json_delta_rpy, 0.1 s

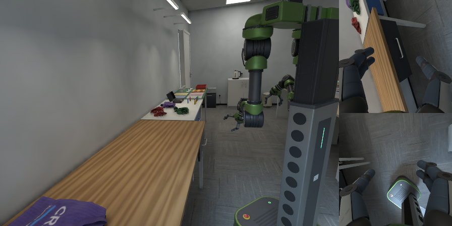R 401 -448 987, 26 -16 -95, -73 -67 -9, 92, tips 0 -55 146, 12 54 146, -12 54 147. L 449 25 882, 77 13 -62, -61 -10 -79, 92, tips 0 55 146, 12 -54 147, -12 -54 147. Base. Camera -616 1114 1411, 86 -44 -27, -47 -88 -6

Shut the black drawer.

{"done": true}
